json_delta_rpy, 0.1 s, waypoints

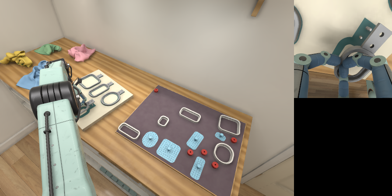R 359 572 883, 0 -11 -99, -19 -98 11, 3, tips 0 -14 132, 5 5 132, -5 5 132. Base. Camera 81 -34 1551, 60 34 -72, 53 -84 4

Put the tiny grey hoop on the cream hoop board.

{"arm": {"position": {"x": 0.8, "y": 0.0, "z": -8.8}, "rotation": {"roll": 0.2, "pitch": 0.1, "yaw": 0.5}, "grip": 0.07, "thumb": {"thumb_x": 0.0, "thumb_y": 17.1, "thumb_z": -13.9}, "index": {"index_x": -20.4, "index_y": -13.3, "index_z": -22.9}, "middle": {"middle_x": 20.5, "middle_y": -13.5, "middle_z": -23.1}}, "base": {"forward": 0.0, "left": -0.6, "turn_left": 0.0}}
